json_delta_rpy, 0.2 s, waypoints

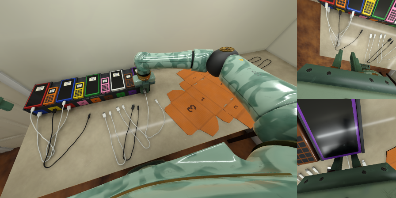R 546 -103 794, 2 0 -100, 0 -100 0, 25. L 411 330 1035, 1 0 -100, 0 -100 0, 25. Base. Camera 175 -20 1267, 54 -16 -83, -28 -96 0

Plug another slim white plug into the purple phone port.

{"right": {"position": {"x": -2.7, "y": 0.4, "z": 17.4}, "rotation": {"roll": -0.1, "pitch": -0.1, "yaw": -0.1}, "grip": 0.20}, "left": {"position": {"x": 0.3, "y": 0.9, "z": -0.5}}}
